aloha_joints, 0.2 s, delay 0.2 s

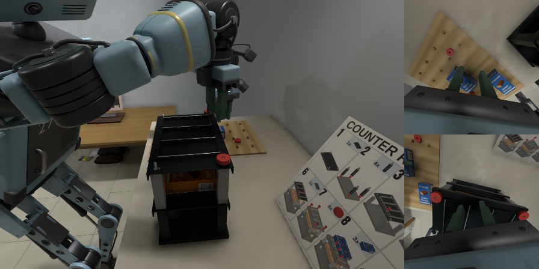R joints 125 11 -81 60 94 -105 14, 598 -79 1092, 0 0 -100, 59 -81 -1, 35. L joints 116 22 -88 65 90 -93 -11, 623 163 968, 0 0 -100, -81 -59 0, 35. Torso joints 422. Base. Camera 602 -588 1307, -7 87 -48, 100 7 -2
[2.030, 0.389, -1.543, 1.142, 1.573, -1.616, -0.190, 0.32, 2.188, 0.197, -1.409, 1.049, 1.634, -1.828, 0.248, 0.32, 0.422, 0.000, 0.000, 0.000]

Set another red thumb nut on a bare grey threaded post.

[1.981, 0.426, -1.548, 1.113, 1.543, -1.574, -0.196, 0.32, 2.181, 0.129, -1.394, 1.002, 1.617, -1.830, -0.030, 0.32, 0.422, 0.000, 0.000, 0.000]
